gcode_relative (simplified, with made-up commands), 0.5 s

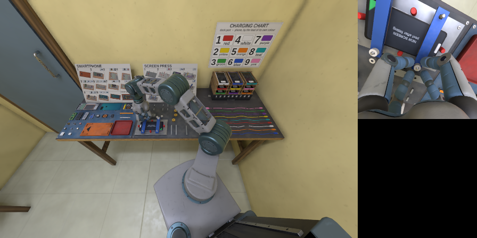R 592 108 57, 0 0 -100, 75 66 0, 25, tips 0 -22 158, 22 0 157, 0 22 158, -22 0 158. Base. Head -27 52. Camera 7 130 718, 55 -28 -79, -45 -89 0

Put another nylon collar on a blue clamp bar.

G91 G1 X-0.1 Y-0.3 Z18.8
